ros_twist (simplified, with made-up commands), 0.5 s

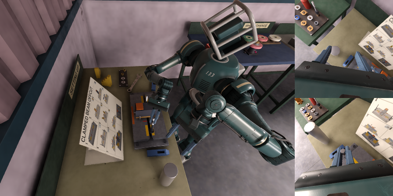R 487 139 219, 51 51 -69, 70 -71 0, 11. L 490 342 363, 56 14 -81, 24 -97 0, 74. Base. Camera 712 516 896, -29 -60 -75, -92 38 5

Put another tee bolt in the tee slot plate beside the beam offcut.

right_twist: {linear: {x: 0.022, y: 0.078, z: -0.118}, angular: {x: -0.01, y: 0.00, z: 0.02}}
right_gripper: {position: 0.000}
left_twist: {linear: {x: 0.000, y: 0.000, z: 0.000}, angular: {x: 0.00, y: 0.00, z: 0.00}}
left_gripper: {position: 0.074}
cmd_vel: {linear: {x: 0.000, y: 0.000}, angular: {z: 0.000}}
